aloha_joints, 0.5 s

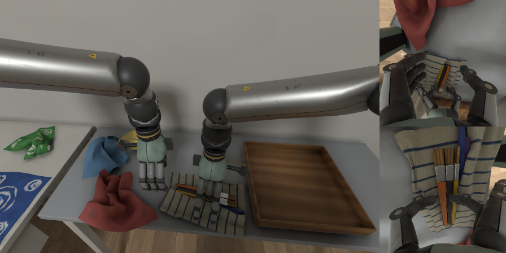R joints 107 14 -112 102 -70 20 7, 452 -30 19, -14 0 -99, -98 16 14, 24, tips 0 -22 129, 23 101 131, 0 20 131, -23 103 129. L joints 119 33 -115 116 -67 24 -9, 451 123 86, -11 -10 -99, 99 -2 -10, 70, tips 0 45 145, 23 -42 146, 0 -43 146, -23 -43 146. Torso joints 616. Base. Camera 139 8 551, 75 7 -66, 9 -100 0
[2.073, 0.575, -2.011, 2.016, -1.166, 0.427, -0.157, 0.56, 0.000, 0.045, 0.145, 0.023, -0.042, 0.146, 0.000, -0.043, 0.146, -0.023, -0.043, 0.146, 1.861, 0.237, -1.949, 1.788, -1.218, 0.344, 0.126, 0.19, 0.000, -0.022, 0.129, 0.023, 0.101, 0.131, 0.000, 0.020, 0.131, -0.023, 0.103, 0.129, 0.616, 0.000, 0.000, 0.000]

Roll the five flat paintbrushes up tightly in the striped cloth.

[2.072, 0.575, -2.011, 2.016, -1.166, 0.427, -0.157, 0.56, 0.000, 0.045, 0.145, 0.023, -0.044, 0.146, 0.000, -0.043, 0.146, -0.023, -0.044, 0.146, 1.938, 0.284, -1.934, 1.840, -1.236, 0.394, 0.116, 0.19, 0.000, -0.022, 0.129, 0.023, 0.102, 0.129, 0.000, 0.020, 0.131, -0.023, 0.103, 0.129, 0.616, 0.000, 0.000, 0.000]
